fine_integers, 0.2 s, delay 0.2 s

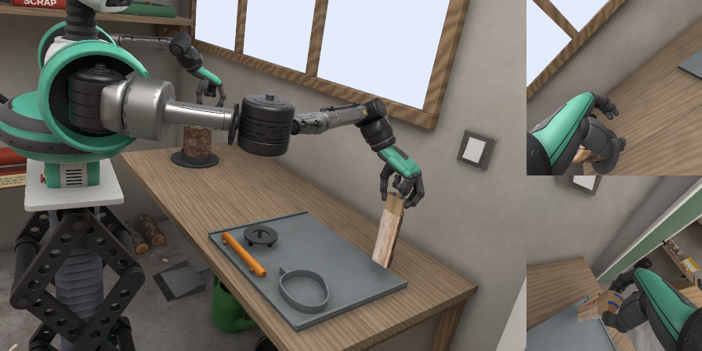R 671 -326 234, 1 -1 -100, 62 -79 1, 37, tips 15 19 125, 24 70 125, 6 72 125, -10 42 57, -22 41 52. L 415 323 294, 0 0 -100, -100 -10 0, 43, tips 15 -18 124, 23 -76 125, 6 -76 126, -10 -40 66, -22 -39 59. Base. Camera -62 -1003 643, 44 82 -38, 90 -43 11
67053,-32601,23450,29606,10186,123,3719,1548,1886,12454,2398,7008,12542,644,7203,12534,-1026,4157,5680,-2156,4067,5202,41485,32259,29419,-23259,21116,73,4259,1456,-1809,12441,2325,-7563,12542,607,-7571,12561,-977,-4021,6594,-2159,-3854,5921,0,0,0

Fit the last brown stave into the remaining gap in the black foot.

66939,-32496,24461,25721,17983,23,2227,1634,3826,12016,2283,6107,12341,615,6143,12224,-1031,4212,5628,-2129,4106,5155,41468,32226,29450,-23254,21111,68,4263,1461,-1808,12442,2322,-7567,12539,601,-7508,12554,-981,-4029,6533,-2140,-3853,5923,-3,9,2
